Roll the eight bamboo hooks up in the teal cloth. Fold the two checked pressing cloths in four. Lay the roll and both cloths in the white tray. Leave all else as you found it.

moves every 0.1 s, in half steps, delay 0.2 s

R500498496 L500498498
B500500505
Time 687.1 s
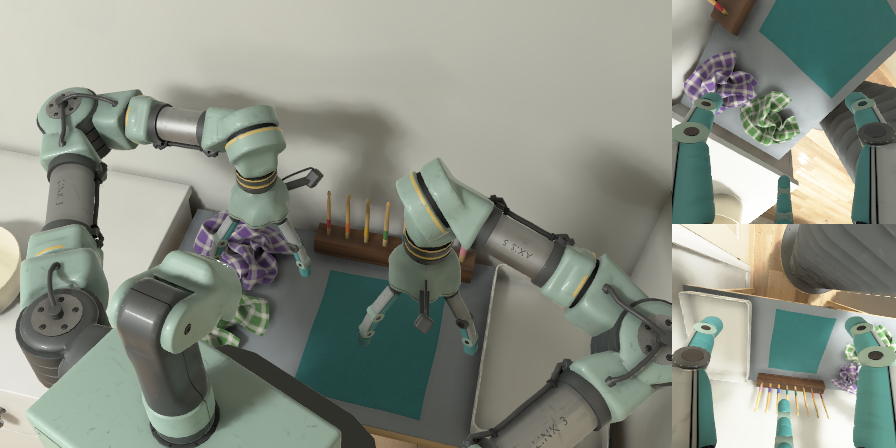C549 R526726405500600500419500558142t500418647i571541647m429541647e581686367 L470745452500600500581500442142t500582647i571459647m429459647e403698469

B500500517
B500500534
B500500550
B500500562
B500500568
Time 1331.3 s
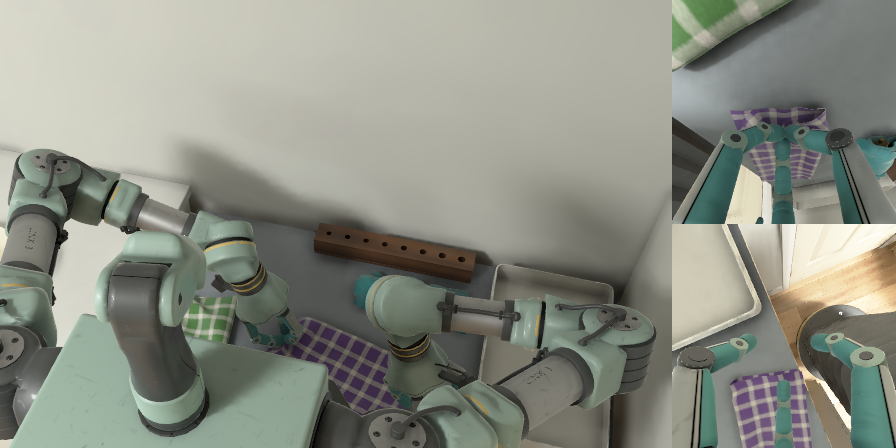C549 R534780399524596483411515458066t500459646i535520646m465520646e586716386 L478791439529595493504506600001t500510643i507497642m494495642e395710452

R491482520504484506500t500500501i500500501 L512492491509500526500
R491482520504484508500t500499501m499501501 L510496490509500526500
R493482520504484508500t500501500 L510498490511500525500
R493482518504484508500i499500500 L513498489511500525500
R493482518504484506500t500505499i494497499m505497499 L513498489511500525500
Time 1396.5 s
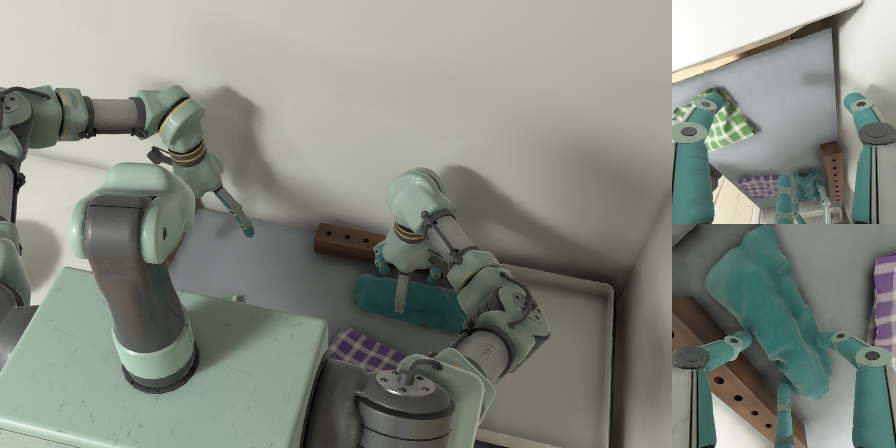C549 R530790465500600500404500474084t500450646i543525646m457525646e555727399 L444769488514599497503502600142t500581647i570460646m430460647e383682451

hold
hold
hold
Rt500503500i498498500m502498500
R500498496t500504500i495497500m505497500
Rt500502500i498499500m502499500
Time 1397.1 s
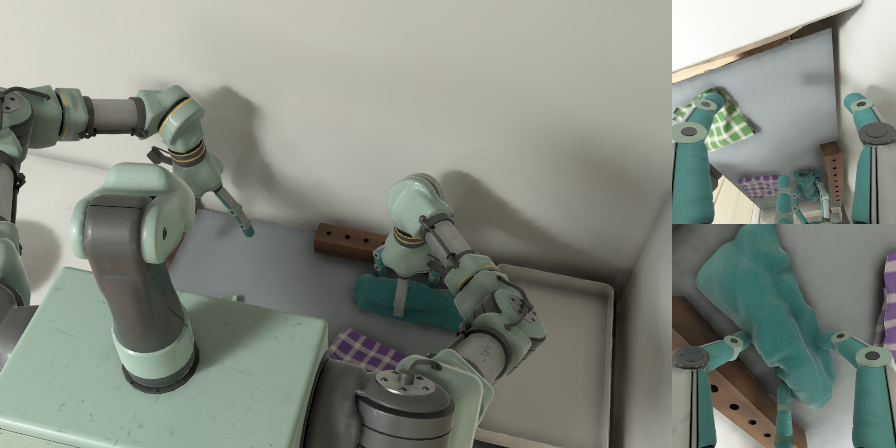C549 R530792465500600500404500474083t500451646i543525646m457525646e554727398 L444769488514599497503502600142t500581647i570460646m430460647e383682451

Rt500503500i496498500m504498500
R500496496t500507499i492495499m508495499
Rt500510499i488493498m512493498
Rt500510499i488493498m512493498
R498498496t500510499i490494498m510494498
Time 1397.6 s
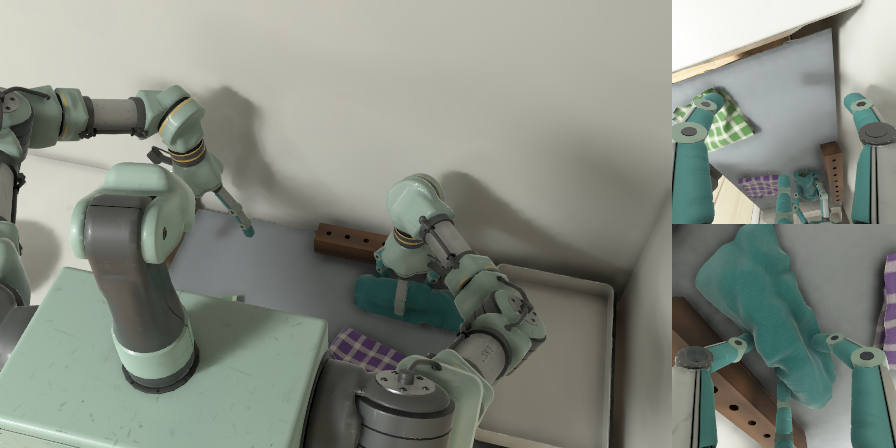C549 R530793465500600500404500474063t500460646i533519645m467519646e554727398 L444769488514599497503502600142t500581647i570460646m430460647e383682451

R498498494t500500501i503501502m498502502
Rt500501500i500500501m501500501
Rt500504500i496498500m505498500
Rt500503499i495497499m505497499
Rt500503500i495497499m504497499
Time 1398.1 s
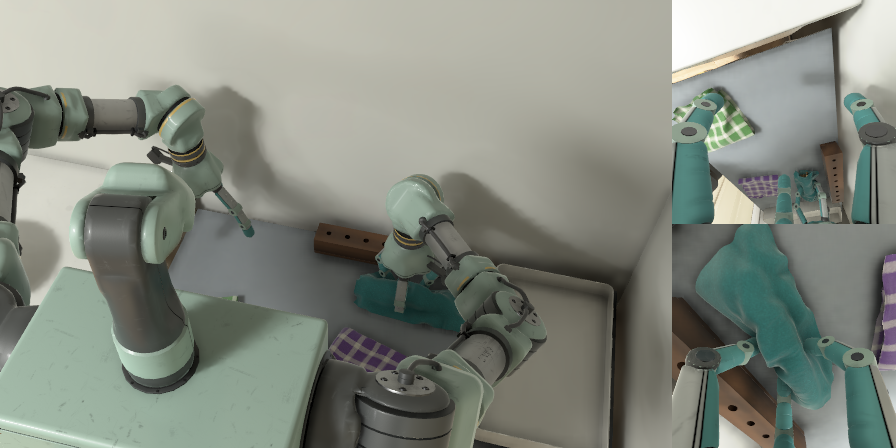C549 R530793464500600500404500474048t500467646i527516645m473516646e554727398 L444769488514599497503502600142t500581647i570460646m430460647e383682451

Rt500503500i495498500m504498500
R500496496t500504500i496498499m504498499
Rt500507499i493496498m508496498
R500498494t500507498i492495497m508495497
Rt500506499i492495498m508496498
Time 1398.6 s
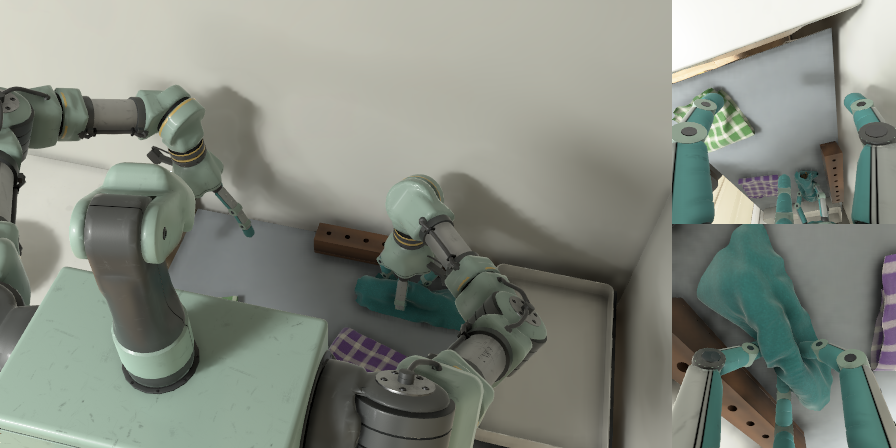C549 R530793464500600500404500474033t500474645i520512644m480511644e555727398 L444769488514599497503502600142t500581647i570460646m430460647e383682451

Rt500505499i493496498m507497498
hold
Rt500504499i493496498
R500500496t500504499m506499498
R498500494i492496497
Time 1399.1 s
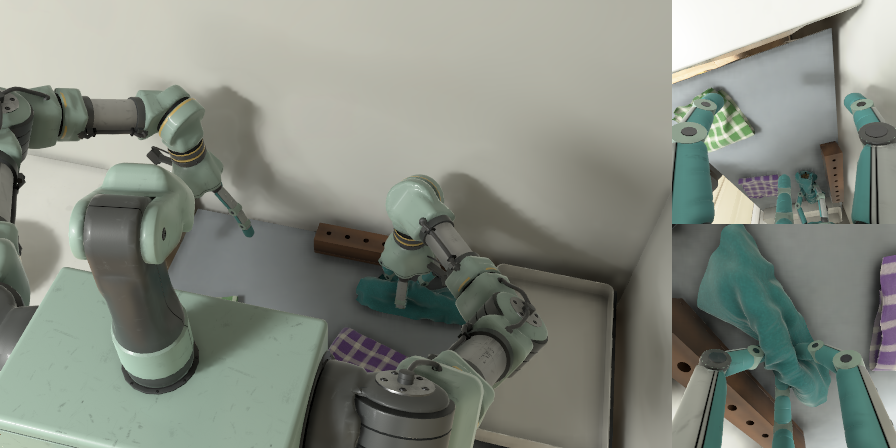C549 R530792464500600500404500474025t500479644i519510645m483507643e555727398 L443769488514599497503502600142t500581647i570460646m430460647e383682451

Ri491495497
Rt500503500m506499499
hold
Rt500504499m507499499
Rt500503499i492496497m505500499
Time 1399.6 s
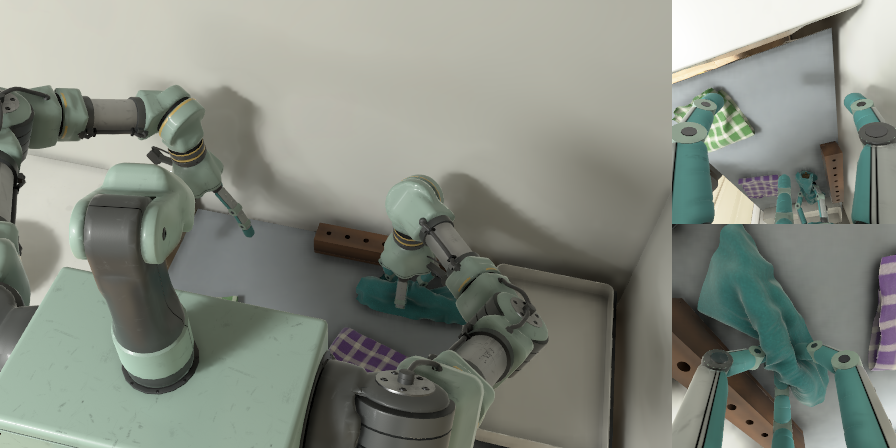C549 R530792464500600500404500474023t500479645i518510645m484506644e555728398 L443769488514599497503502600142t500581647i570460646m430460647e383682451

Rt500501500i494497499m503502500
Rt500500501i496498499m502503500
Rt500499501i497499500m501503501
Rm500503501
Ri498499500
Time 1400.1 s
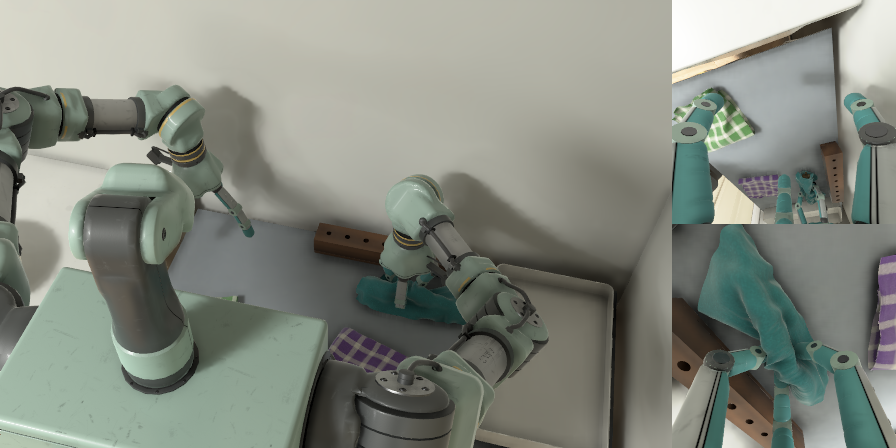C549 R530792464500600500404500474023t500480645i518510646m484506644e555727398 L443769488514599497503502600142t500581647i570460646m430460647e383682451

Rm500503501
R500502496t500499500
Ri498499499m499503501
hold
Rt500499501m500503501
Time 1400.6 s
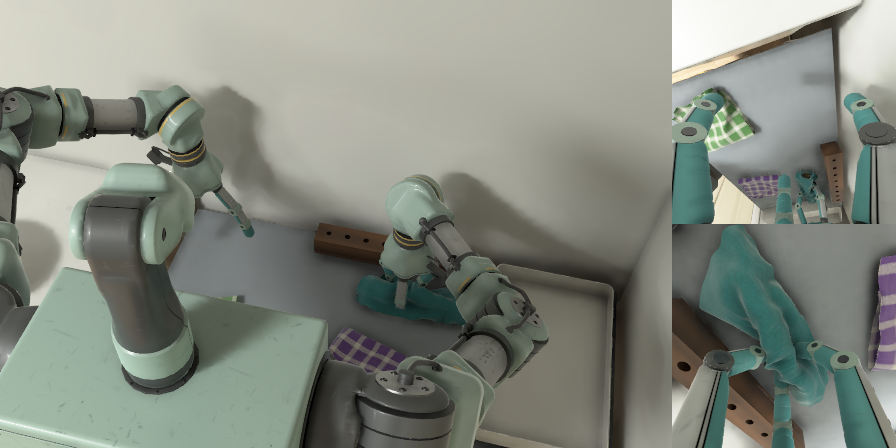C549 R530792464500600500404500474026t500478645i519511647m483507645e555727398 L443769488514599497503502600142t500581647i570460646m430460647e383682451

Rm500503501
hold
Ri498499500
hold
hold
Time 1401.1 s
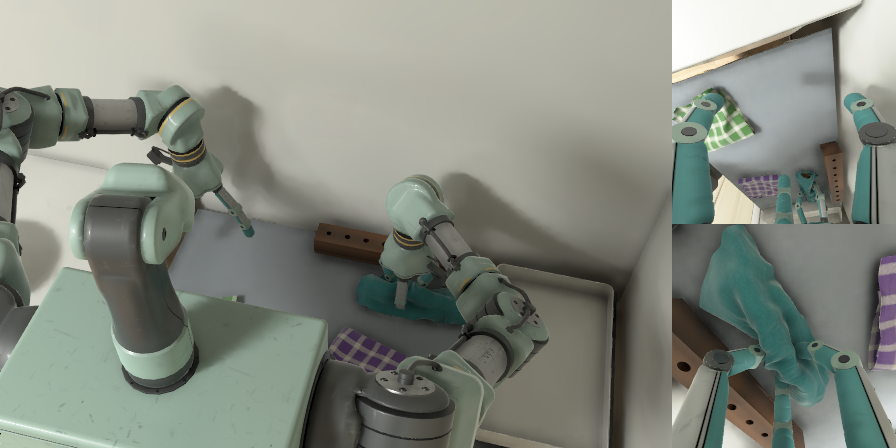C549 R530792464500600500404500474027t500477646i519511647m482508646e555727398 L444769488514599497503502600142t500581647i570460646m430460647e383682451

R500496496
R500492496t500501500i496498499m502501500
R500492496t500505498i492495497m506499498
Rt500509496i488493494m511496495
Rt500509496i487492493m512495494
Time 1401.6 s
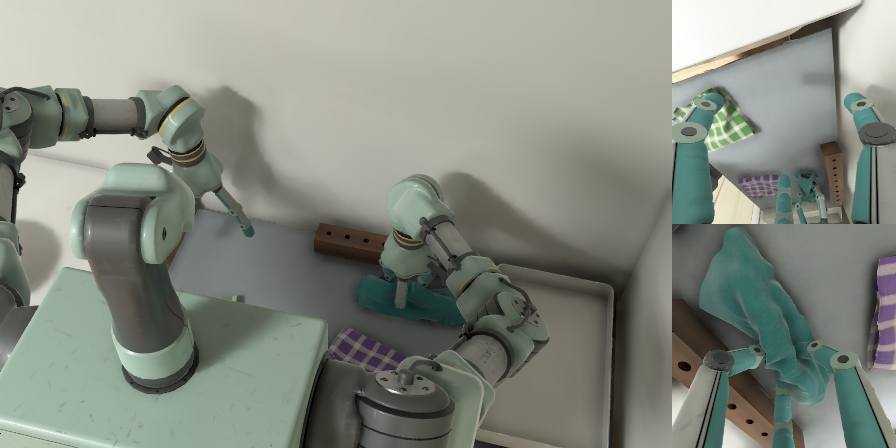C549 R530792464500600500404500474023t500480646i517510646m484508645e555727398 L444769488514599497503502600142t500581647i570460646m430460647e383682451

R500496498
Rt500504499i490495496m507499498
R500496498t500500501i494497498m503502501
Rt500499501i495498498m501503501
Ri494497498
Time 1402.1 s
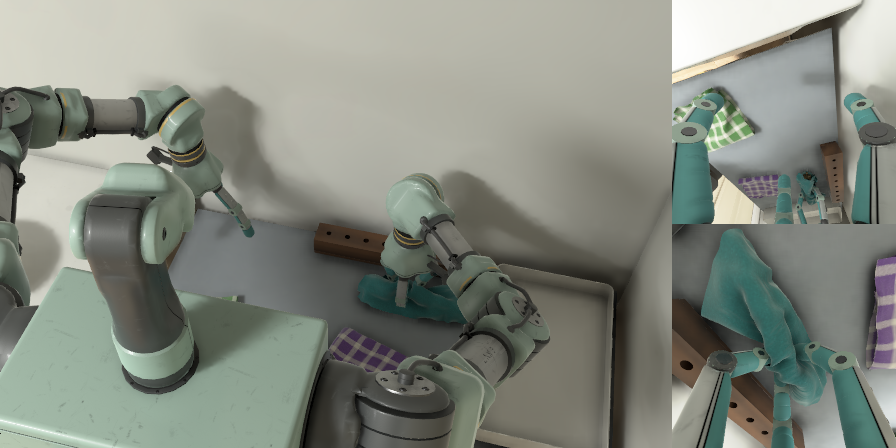C549 R530791464500600500404500474017t500484644i516509646m488504644e555727398 L443769488514599497503502600142t500581647i570460646m430460647e383682451

Rt500501500m502502500
R500496498t500501500
hold
hold
hold
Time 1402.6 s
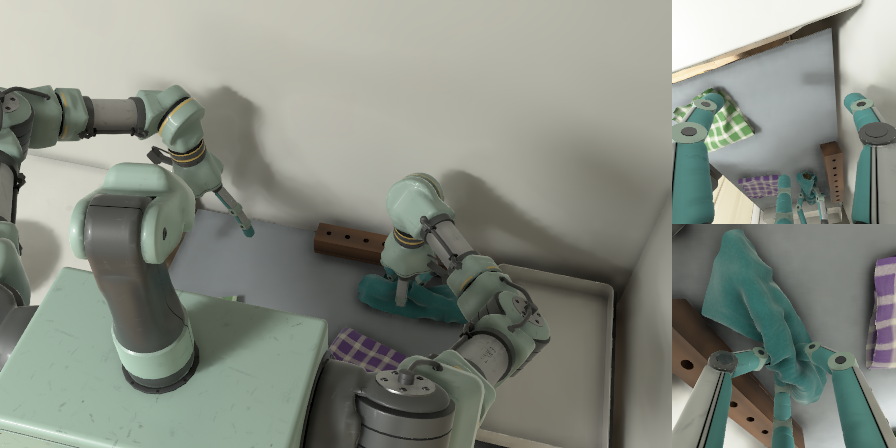C549 R530791464500600500404500474018t500483645i516510646m487505644e555727398 L444769488514599497503502600142t500581647i570460646m430460647e383682451

hold
hold
hold
hold
R498496496
hold
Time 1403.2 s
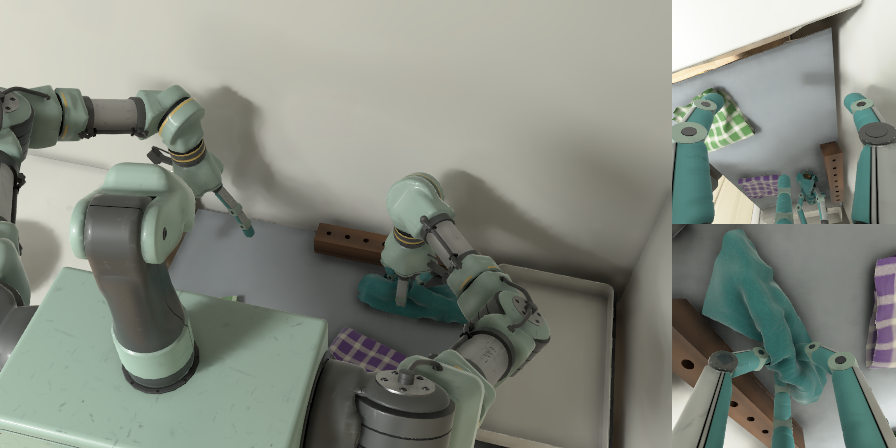C549 R530791464500600500404500474018t500483645i516510646m487505644e555727398 L444769488514599497503502600142t500581647i570460646m430460647e383682451

R500494496
Rt500502499i493496497m503501499
R500490498
R500488498m504501499
R500486498i493495497
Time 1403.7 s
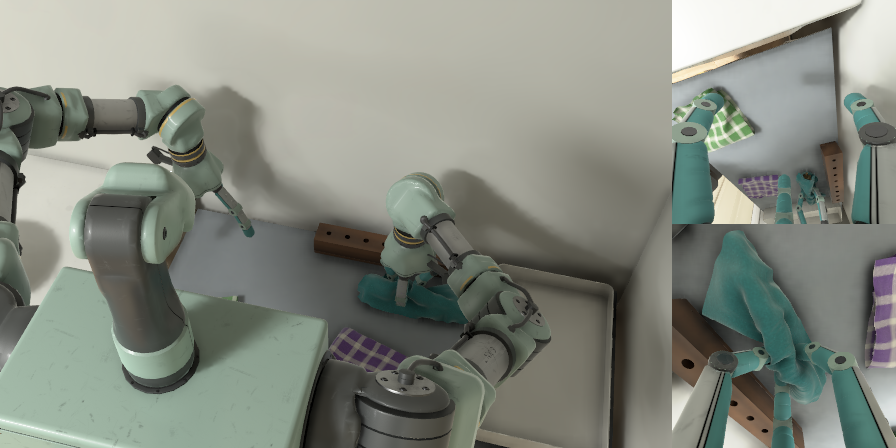C549 R530790464500600500404500474017t500483645i516510646m487505644e556727398 L444769488514599497503502600142t500581647i570460646m430460647e383682451

R500486498m504500499
R500486498i492495497
R500486498t500503499i492495496
R500486496i491495496m505500498
R500486496
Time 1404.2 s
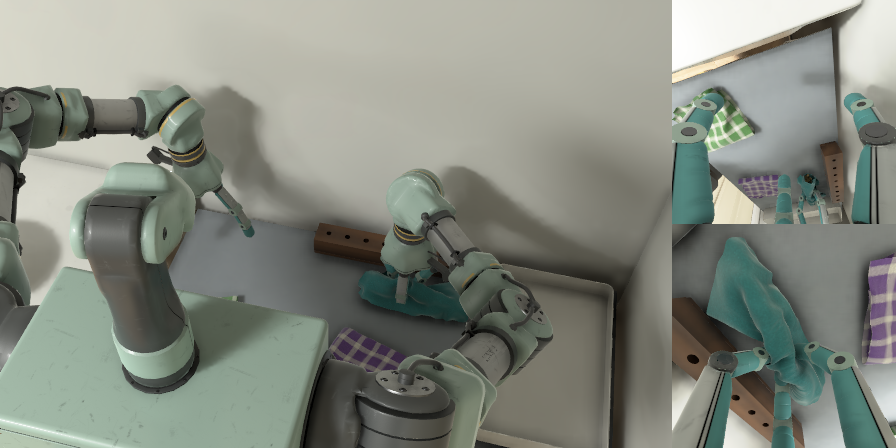C549 R530788464500600500404500474017t500484645i516509647m488504644e556726398 L444769488514599497503502600142t500581647i570460646m430460647e383682451

R500488496t500503499
hold
Rt500504499i489494495m507499498
Rt500505498i488493494m508498497
Rt500506497i486492493m509497496
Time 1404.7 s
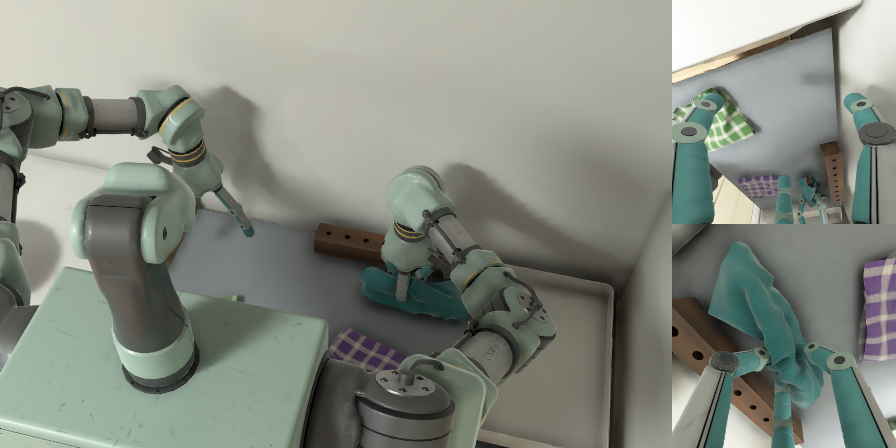C549 R530787463500600500404500474015t500485645i516509647m488504644e557725398 L444769488514599497503502600142t500581647i570460646m430460647e383682451

Rt500506498m509498496
Rt500505498
hold
Ri486492493m509498496
hold
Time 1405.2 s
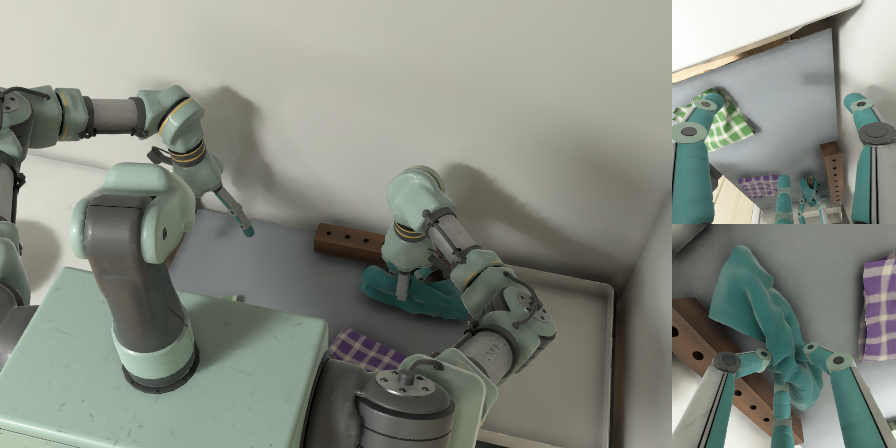C549 R530787463500600500404500474012t500487644i515509647m489503644e557725398 L444769488514599497503502600142t500581647i570460646m430460647e383682451

R500492498 L500492498
R500478498t500505498e492484504 L500478498e508482502
R500460498e492466504 L500460496e508464502
R500446498e492450504 L500446496e508450502
R498446496e492446504 L500446496e508450502
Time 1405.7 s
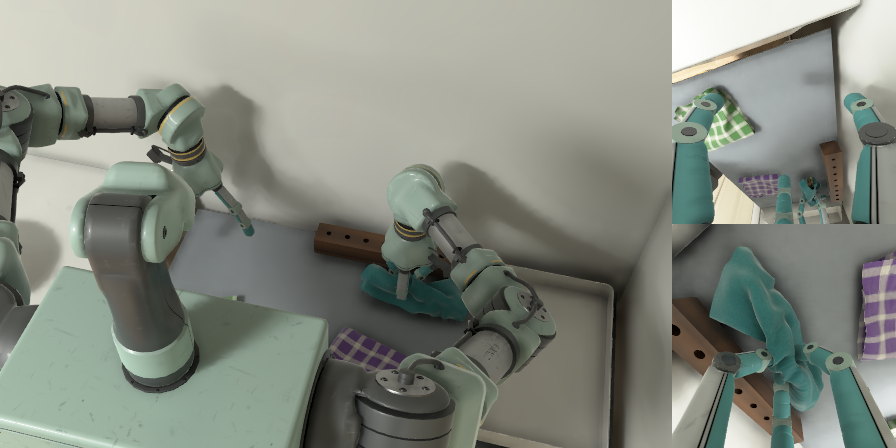C549 R530783464500600500404500474012t500487644i515509647m489502644e557723398 L444765488514599497503503600142t500581647i570460646m430460647e383679451

R498458496e492458504 L498458496e508462502
Re492476504
hold
L500498498
hold
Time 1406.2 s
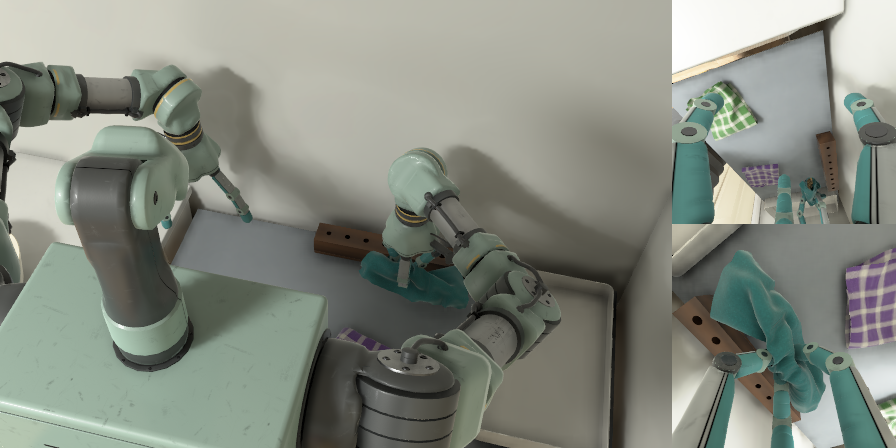C549 R530777463500600500404500474012t500487644i515509647m489502644e556716398 L443759488514599497503502600142t500581647i570460646m430460647e383671451

hold
hold
R512488491502508500500
R525482485502516498500
R537478482502524498500
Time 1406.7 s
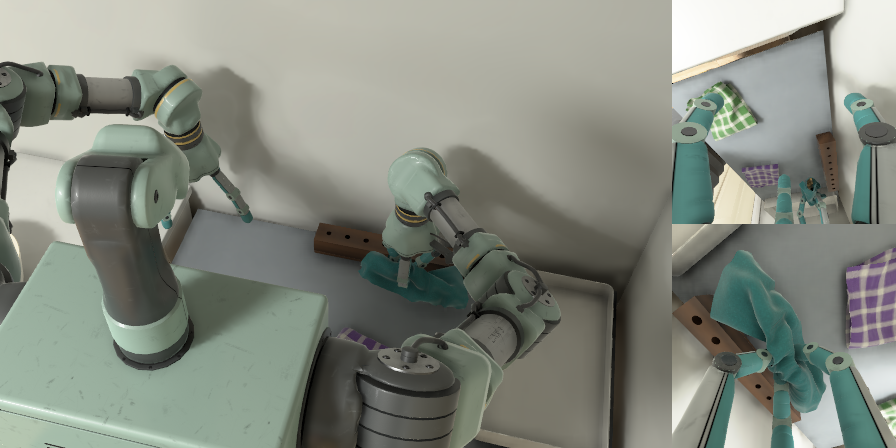C549 R530777463500600500403500476012t500487644i515509647m489502644e557716398 L443759488514599497503502600142t500581647i570460646m430460647e383672451

R539476480502528500500
R543476480502530500500
R541476480504530500500
R543480480504530498500
R543482480502530498500
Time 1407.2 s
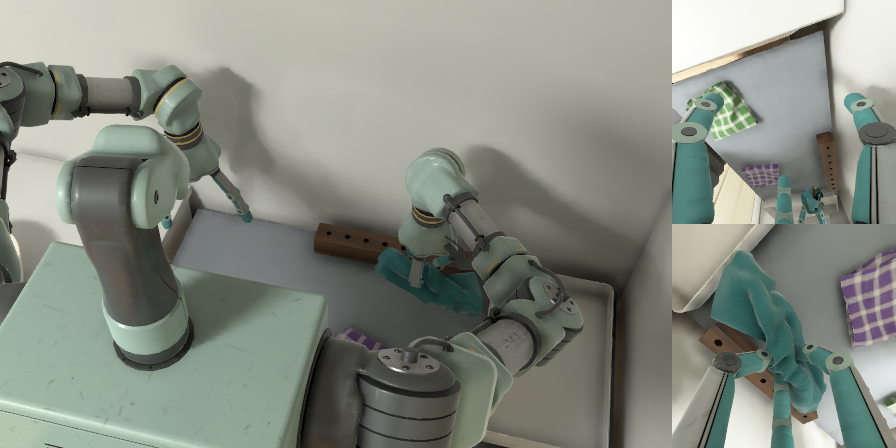C549 R539773460501600502400501495012t500487644i515508647m489502644e564714393 L444759488514599497503502600142t500581647i570460646m430460647e383672451

R545484478502530498500
R547486478502532498500m509499496
R547488478504532498500
R547492478504534496500
R549494478504534496500
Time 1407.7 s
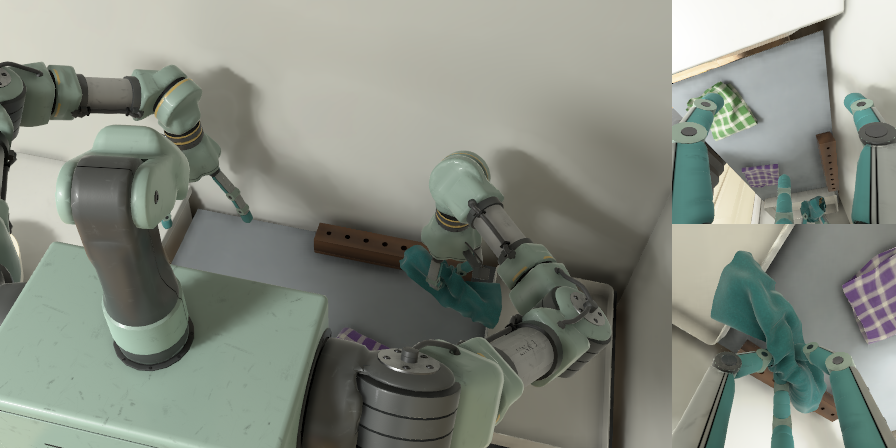C549 R547771456503600503401502515012t500487644i515508647m489502644e571712388 L444759488514599497503502600142t500581647i570460646m430460647e383672451

R549496478504536496500
R553496478504538496500
R553496476504540496500
R557498477504540494500
R557498477504542492500
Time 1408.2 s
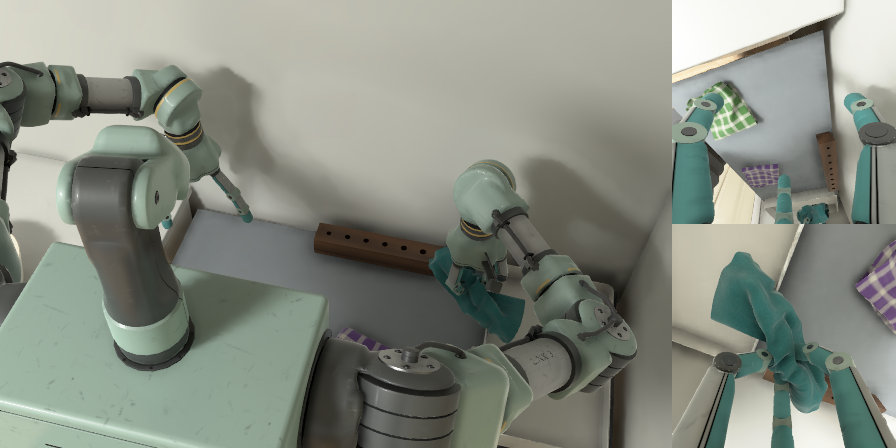C549 R558770452506600505408504540012t500487644i515508647m489502644e577711382 L444759488513599497503502600142t500581647i570460646m430460647e383672451

R559500477504542492500
R559500477504542492500m509498496
R557500477502540492500
R557500479502540490500
R555500479502536490500
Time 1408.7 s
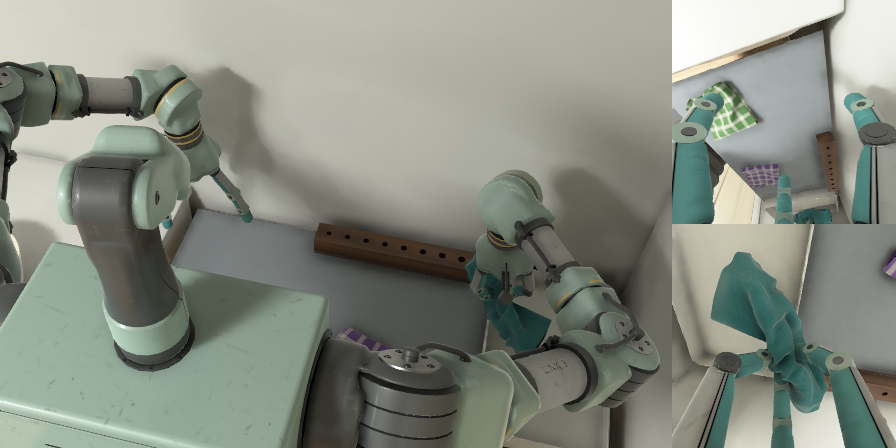C549 R571771448513599505425506565011t500488644i515508647m490502644e581709376 L444759488513599497503502600142t500581647i570460646m430460647e383672451

R553500478502534490500
R553500480502532490500
R551500482502532490500
R551502482500532490500
R553502480500532490500
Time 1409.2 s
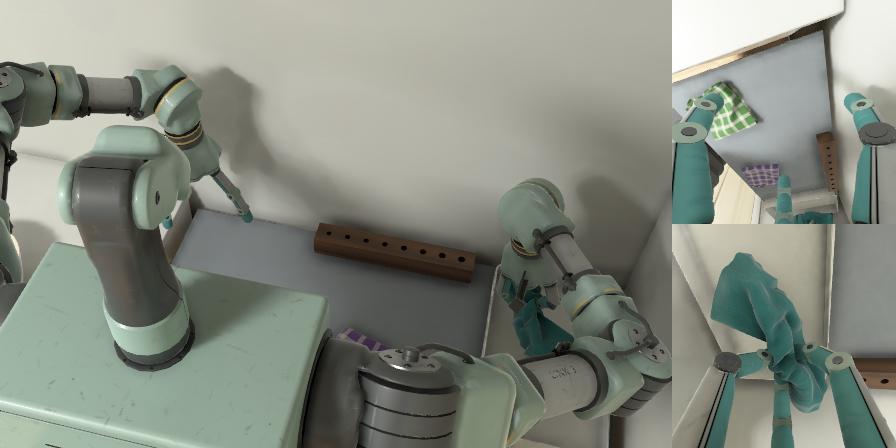C549 R583772444521598502445510583011t500488644i515508647m490502644e584708373 L444759488513599497503502600142t500581647i570460646m430460647e383672451

R553502480501530488500
R551502482501528488500
R547504484500526490500
R543506484498522490500
R539506488498518490500
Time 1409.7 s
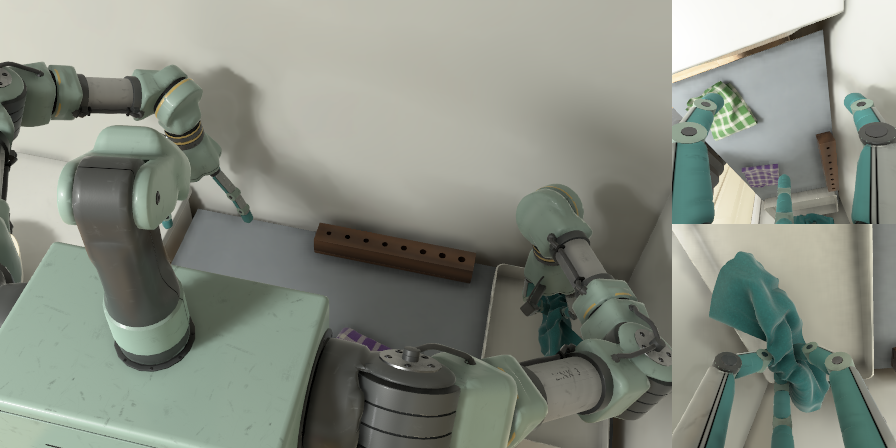C549 R593773441528596498463513592011t500488644i515508647m490502644e585707372 L444759488513599497503502600142t500581647i570460646m430460647e383672451

R533506487498516492500
R528506491498512492500
R524508491500510494500
R520512493500506494500
R518514493500506494500
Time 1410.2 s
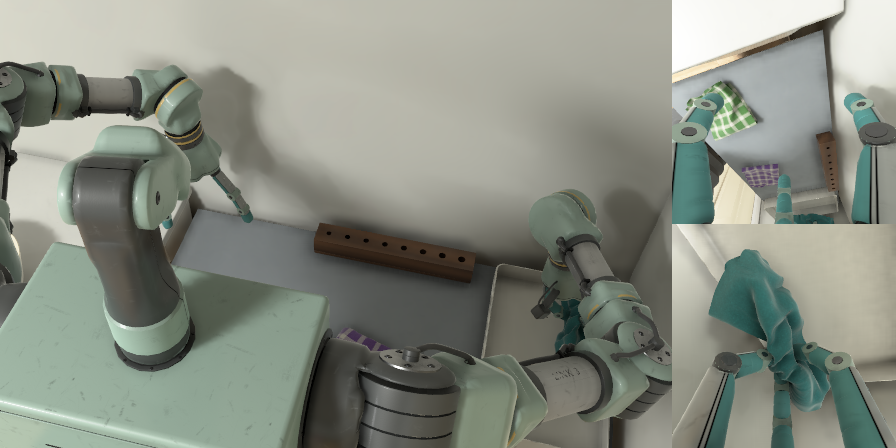C549 R601775438533594493475516595011t500488644i515508647m490502644e584707372 L444759488513599497503502600142t500581647i570460646m430460647e383672451

R516514493498504494500
R514516495498504494500
R512516495
R508518496
hold
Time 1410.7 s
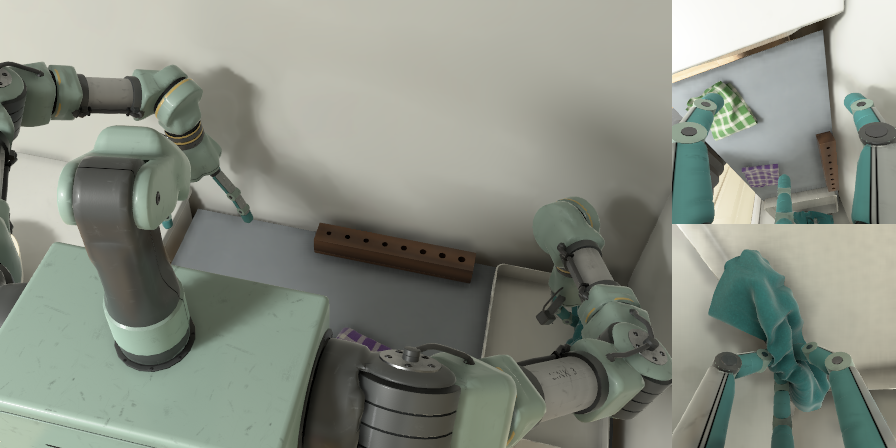C549 R605779438536593491478517596011t500488644i515508647m490502644e583709373 L444759488513599497503502600142t500581647i570460646m430460647e383672451

hold
hold
hold
hold
hold
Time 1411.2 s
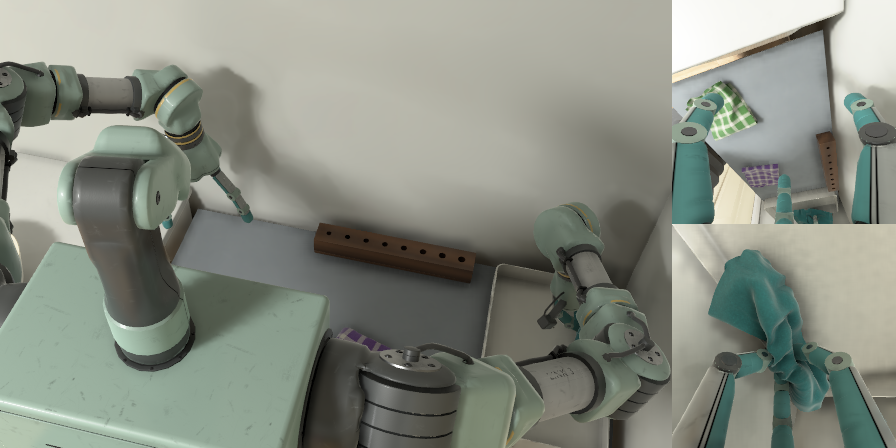C549 R605781437536593491478518596011t500488644i515508647m490502644e583710373 L444759488513599497503502600142t500581647i570460646m430460647e383672451

Rm509498496
R496496498
hold
Rt500505498
hold
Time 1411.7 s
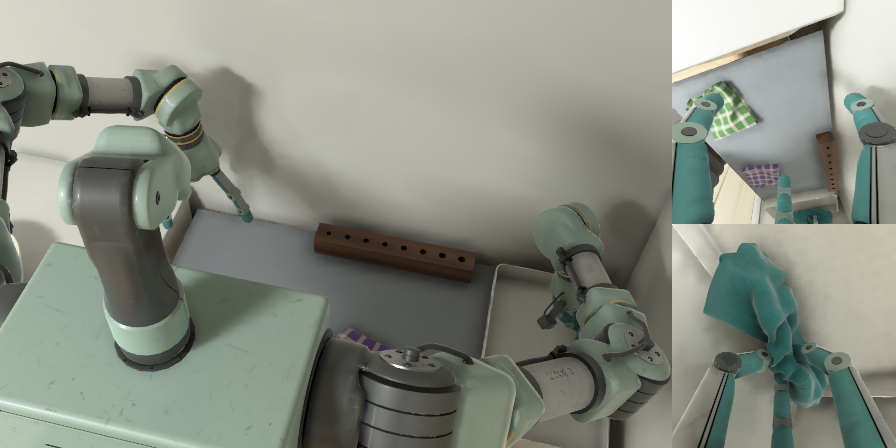C549 R605781437536593491478518596010t500488644i514507646m490502644e583710373 L444759488513599497503502600142t500581647i570460646m430460647e383672451

hold
hold
Ri487493493
R500498496
R504502496
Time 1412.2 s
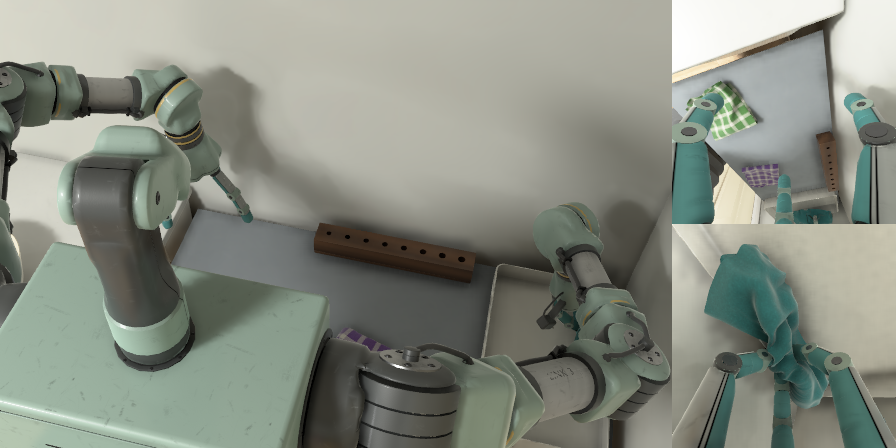C549 R605781437536593491478518596010t500488644i514508646m490503644e583710373 L444759488513599497503502600142t500581647i570460646m430460647e383672451

R508504494
R508506494i487493493
R508506496
R506506496
R506508496
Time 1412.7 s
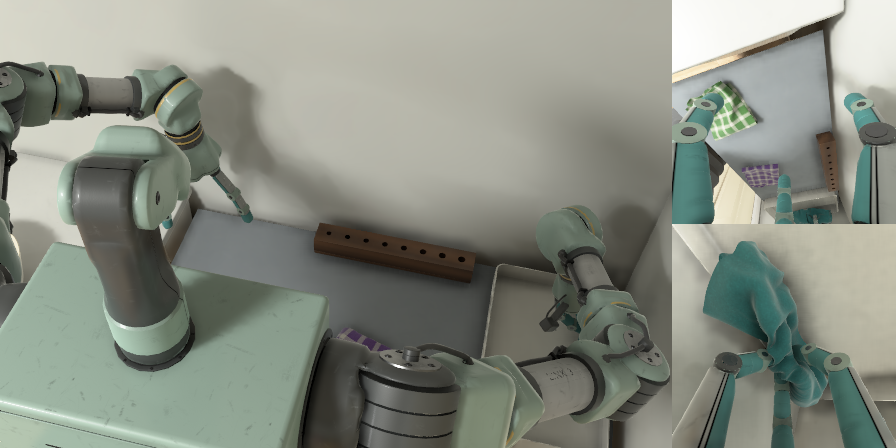C549 R607783437536593491478518596009t500488644i513507646m490502644e583710373 L444759488513599497503502600142t500581647i570460646m430460647e383672451

R504508496
R502510496500502498500
R502510498500500496500
R500510498498500494500
R500510498498500494500
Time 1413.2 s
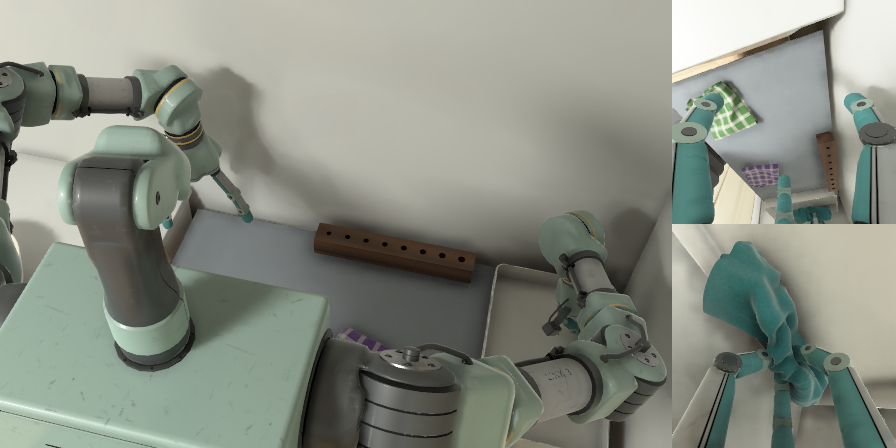C549 R608785437537593491478518596009t500488644i513507646m490502644e582711374 L444759488513599497503502600142t500581647i570460646m430460647e383672451

R496508498498500492500
R496508498498500492500m509498496
R492506498498500492500
R490506500498500492500t500505498
R488504499498500492500
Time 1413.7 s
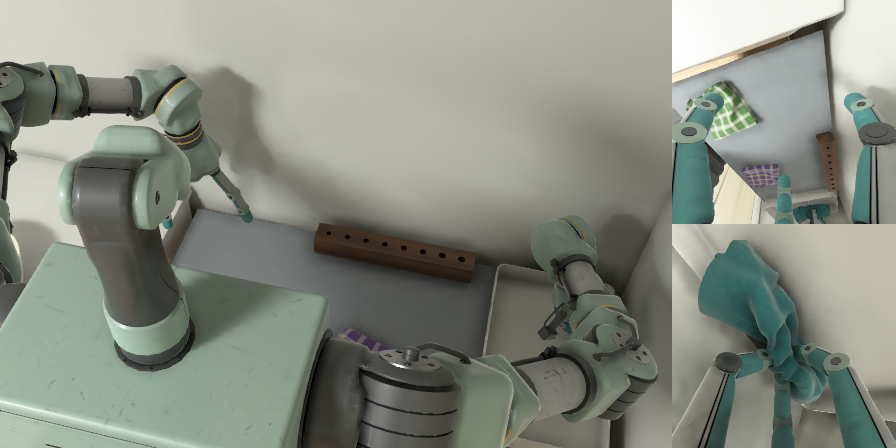C549 R608788437542590490479520596009t500488644i512507646m491503644e580713375 L444759488513599497503502600142t500581647i570460646m430460647e383672451

R486504501498500492500
R486502501m509497496
R486502501498500494500t500505498
R486502499
R486502499498500496500
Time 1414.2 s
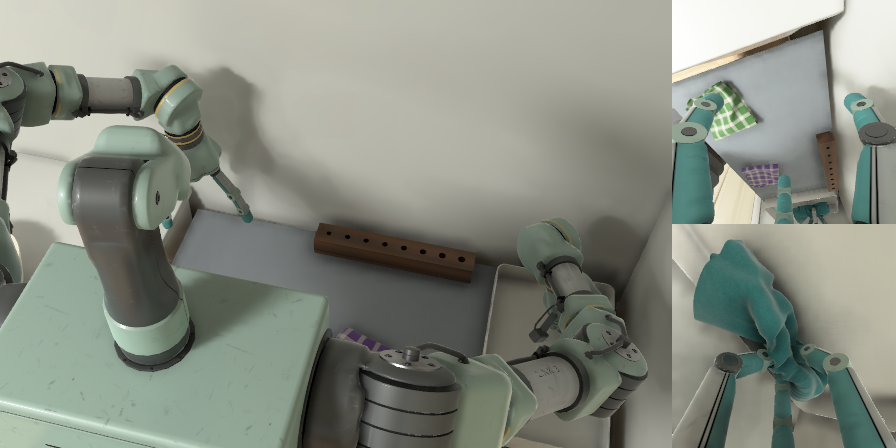C549 R606789437546588489480522595008t500488644i512507646m491503644e578714376 L444759488513599497503502600142t500581647i570460646m430460647e383672451

R488500499500500496500t500506497
R486500499500500496500
hold
R492498500
hold
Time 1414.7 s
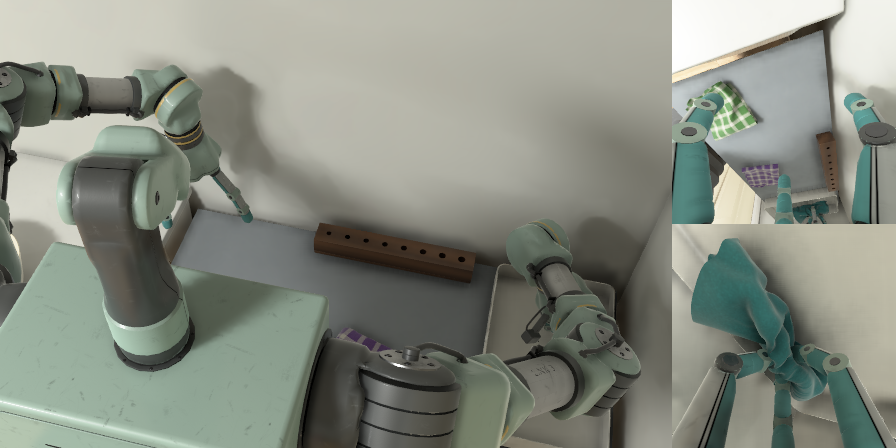C549 R604790438548587488481524595008t500488645i512507646m491503644e576715377 L444759488513599497503502600142t500581647i570460646m430460647e383672451

hold
hold
R498498498
Rt500505498i489494494
R498496498t500498500i496498497m501502499
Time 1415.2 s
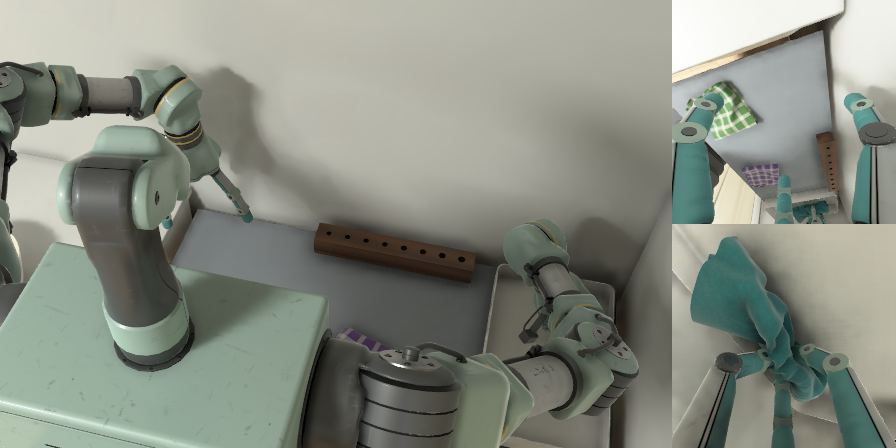C549 R604790438548587488481524595008t500488645i512507646m491503644e576716377 L444759488513599497503502600142t500581647i570460646m430460647e383672451

R498494498t500488502i508505500m490508502
Rt500483502i514508501m484512502
Rt500484501i515509501m483511502
Rt500492500i509505501m490506501
Rm496502500
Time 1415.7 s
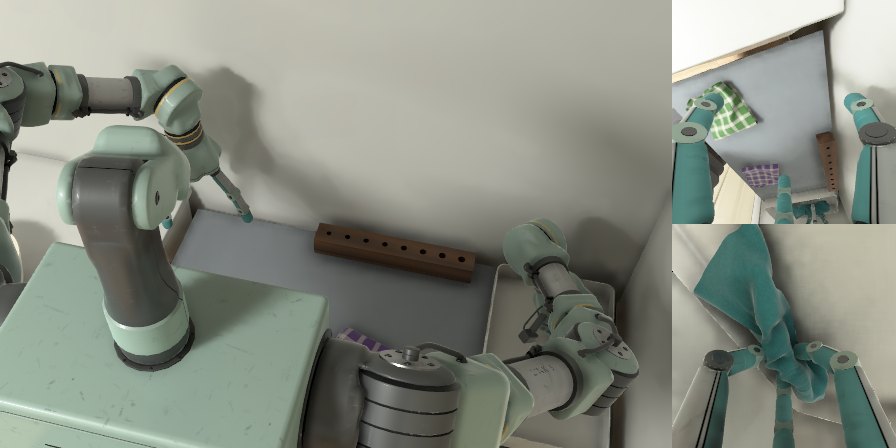C549 R604790438548587488481524595042t500471646i525514646m476514646e576715377 L444759488513599497503502600142t500581647i570460646m430460647e383672451

hold
hold
hold
hold
hold
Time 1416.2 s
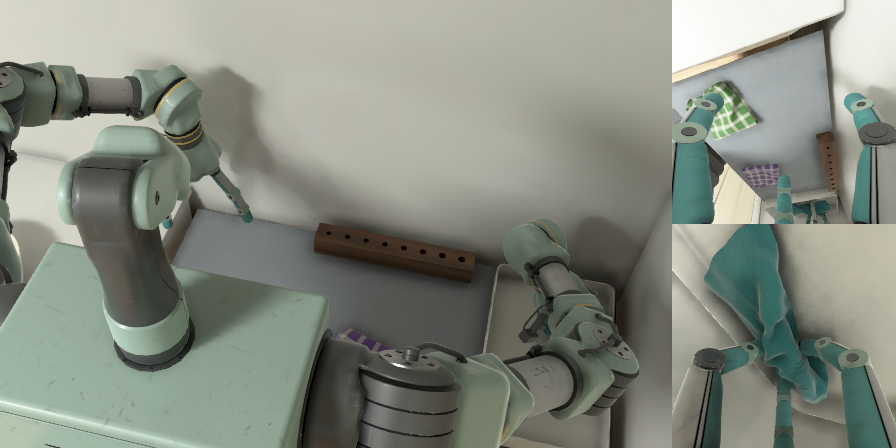C549 R604789438548587488481524595045t500470646i526515647m474515646e576715377 L444759488513599497503502600142t500581647i570460646m430460647e383672451

R498488496
R496480498
R496474498
R496472498
R494472498
R492472498
R490470500
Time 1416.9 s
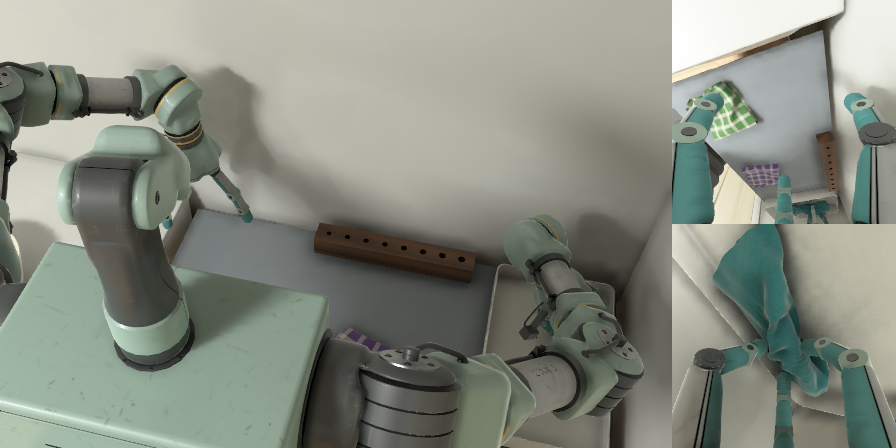C549 R603786438548587488481523595045t500470646i526515647m474515646e578714377 L444759488513599497503502600142t500581647i570460646m430460647e383672451

R488470499502502504500
R482468499504502506500
R476468499504502508500
R470468499504502508500
R470468497504502506500
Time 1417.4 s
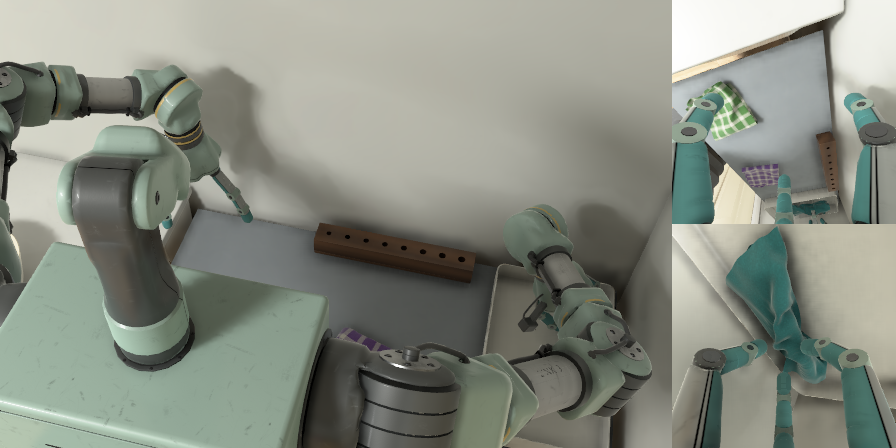C549 R600780438546588489481522596045t500470646i526515647m474515646e580712375 L444759488513599497503502600142t500581647i570460646m430460647e383672451

R478476497
hold
R494494498500500502500
hold
R498496498
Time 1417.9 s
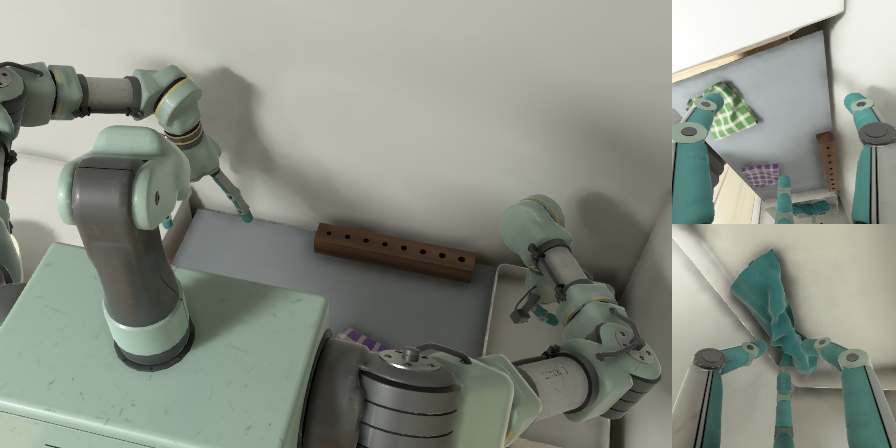C549 R596776438543590490481519596045t500470646i526515647m474515646e581711375 L444759488513599497503502600142t500581647i570460646m430460647e383672451

hold
R484494501502500502500t500502500i497498499m503499500
R456492506502502506500t500505499i492496498m507496498
R430492509504504508500t500502500i497498499m503499499
R413490510504504510500t500507498i492495497m508495497
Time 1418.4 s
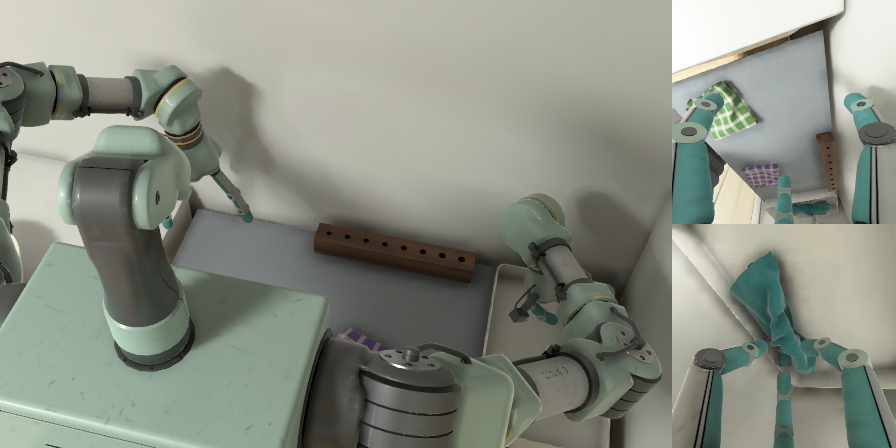C549 R593776439541591491481519596037t500473646i522513646m478513645e581711375 L444759488513599497503502600142t500581647i570460646m430460647e383672451

R410492508504506510500t500499501i503502501m498501501
R410492508503506512500m497502502
R408494506503506512500t500497501i504503502
R408494504503504512500i502501501m498501501
R404496504503504512500t500501500i500499500m500499500
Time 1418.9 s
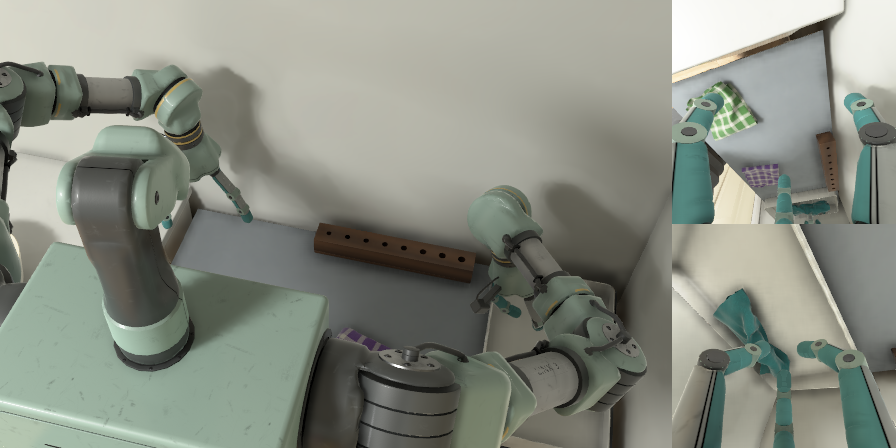C549 R575775441534594492484514598039t500473646i523514646m477514647e577713378 L444759488513599497503502600142t500581647i570460646m430460647e383672451

R402498501505504512500m501499500
R400500499505506512500i497499499m503498499e467520523
R396502497505506512500t500505498i492496497m508496497
R392504493503504512500t500501500i499500500m500501500
R392506491503504512500m498501501
